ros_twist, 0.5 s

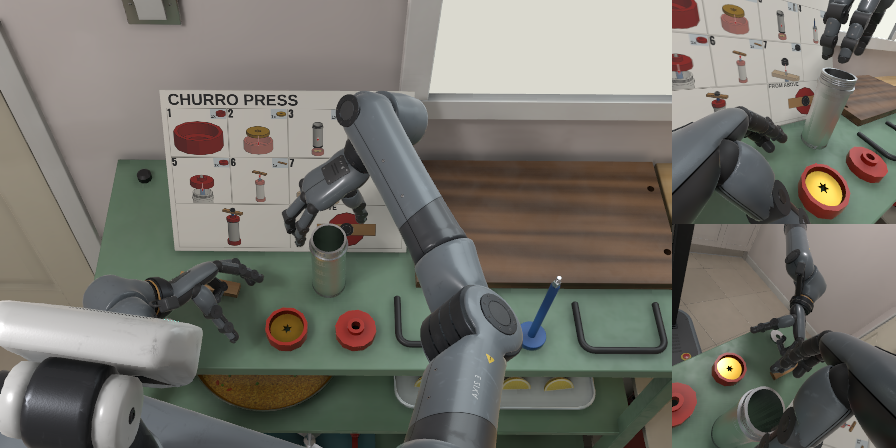R 585 20 191, 0 0 -100, -59 81 0, 88, tips 17 -5 124, 28 99 125, 6 99 125, -13 40 67. L 465 133 71, 3 -72 -69, -100 -6 1, 93, tips 17 8 123, 29 -101 124, 6 -101 125, -13 -40 67. Base. Camera -59 -193 1223, 52 16 -84, 31 -95 0

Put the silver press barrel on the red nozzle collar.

right_twist: {linear: {x: 0.001, y: 0.002, z: -0.011}, angular: {x: 0.00, y: 0.00, z: 0.00}}
right_gripper: {position: 0.088}
right_thumb: {thumb_x: 0.000, thumb_y: 0.000, thumb_z: 0.000}
right_index: {index_x: 0.000, index_y: 0.000, index_z: 0.000}
right_middle: {middle_x: 0.000, middle_y: 0.000, middle_z: 0.000}
right_ring: {ring_x: 0.000, ring_y: 0.000, ring_z: 0.000}
left_twist: {linear: {x: 0.000, y: 0.005, z: -0.012}, angular: {x: 0.00, y: 0.00, z: 0.00}}
left_gripper: {position: 0.093}
left_thumb: {thumb_x: 0.000, thumb_y: 0.000, thumb_z: 0.000}
left_index: {index_x: 0.000, index_y: 0.000, index_z: 0.000}
left_middle: {middle_x: 0.000, middle_y: 0.000, middle_z: 0.000}
left_ring: {ring_x: 0.000, ring_y: 0.000, ring_z: 0.000}
cmd_vel: {linear: {x: 0.000, y: 0.000}, angular: {z: 0.000}}
